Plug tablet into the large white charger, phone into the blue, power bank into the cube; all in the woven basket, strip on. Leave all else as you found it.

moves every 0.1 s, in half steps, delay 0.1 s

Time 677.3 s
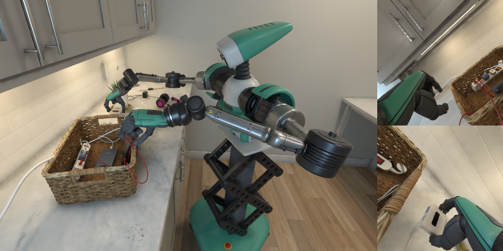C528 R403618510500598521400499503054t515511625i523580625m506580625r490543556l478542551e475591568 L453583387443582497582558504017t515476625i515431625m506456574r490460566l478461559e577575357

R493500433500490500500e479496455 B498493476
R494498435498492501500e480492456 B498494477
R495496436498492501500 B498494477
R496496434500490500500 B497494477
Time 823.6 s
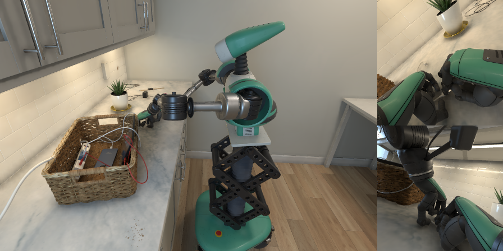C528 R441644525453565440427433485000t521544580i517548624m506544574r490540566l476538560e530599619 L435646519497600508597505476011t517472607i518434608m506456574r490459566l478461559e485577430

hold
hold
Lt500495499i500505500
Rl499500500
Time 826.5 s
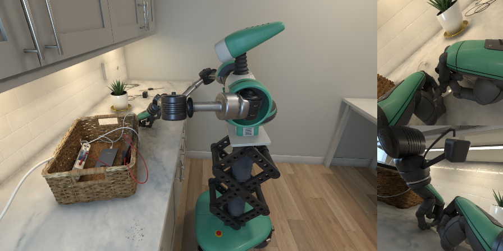C528 R441639526453564439427433486000t521544580i517548624m506544574r490540566l477538560e533596621 L435647519496600508597505476000t518463606i519449608m506456567r490459560l479460555e485577430

R511452543 L498490501
R515450557 L498480501m500500499l500500499e502484499
R515462551 L500480500t501497499r500499499
R510482526
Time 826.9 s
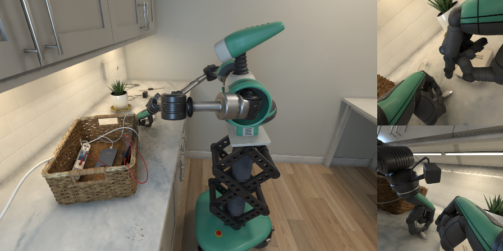C528 R444628536453564440427433486000t521544580i517548624m506544574r490540566l478539560e543590626 L435644519496600508597505476000t517463606i519449608m506456567r490459560l478460554e485574430

hold
Lt500497499
R497500499
hold
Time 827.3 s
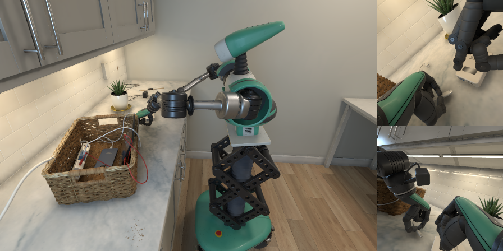C528 R444627538453564439427434486000t521544580i517548624m506544574r490540566l478539560e544590626 L435644519496600508597505476000t518463606i519449608m506456567r490458559l478460554e485574430

Rt500500502i500503501
Rt499500515i498517504
Rt496483537i497537504
Rt495455541i498546500l501500500
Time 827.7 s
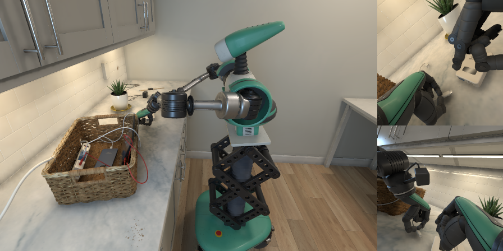C528 R444627538453564439427433486000t521544589i516557627m506544574r490540566l478539560e544590626 L435643519496600508597505476000t518463606i519449608m506456567r490458559l478460554e485574430

Rt495448528i500541496
Ri501525495
Rt499481498
Rt500493498
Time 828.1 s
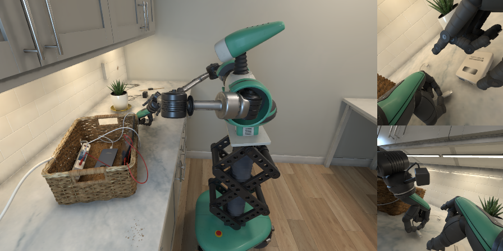C528 R444627538453564439427433486065t515493625i515603625m506544574r490540566l478539560e544590626 L435644519496600508597505476000t518463606i519449608m506456567r490458559l478460554e485574430

hold
hold
R499498503503494501500t500509501i500495501 L503500501503498501500t501496498i501505497
R499500507508490503500t500515501i500489501
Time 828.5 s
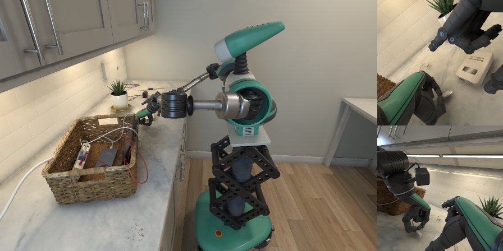C528 R444627538454564439427433485071t515488623i515605624m506544574r490540566l479539560e544590626 L435644519496600508597505476000t518463606i519449608m506456567r490458559l478460554e485575430

R498500510508486503500t500515501i500488501 L505498502501498502500m500500499r500500499
R498500510508486503500t500512500i500487500 L505498502501496502500t500495498m500499498r500500498l500499498
R494502511510488502500t499512500i499487500 L503500503503496501500
R493500510511488504500t499514500i499487500 L503500501503496501500m500499498r500499498
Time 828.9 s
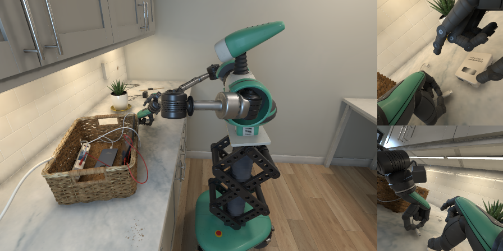C528 R444628540458567439430433475046t515506625i515589625m506544574r490540566l479539560e544590626 L436643519495599509597507479000t518463606i519449608m506456565r490458558l478459553e485575430

R495500509510488502500t500512500i500487500e489474501 L504500500502496504500m500500498r500499498l500499499
R497500508510486502500t501503500i501496500 L505500502
R498500510511484504500t500498500i500499500 L506500504503496501500m500500499
R497500512513478505500t500502500i500498500 L506498504503494503500
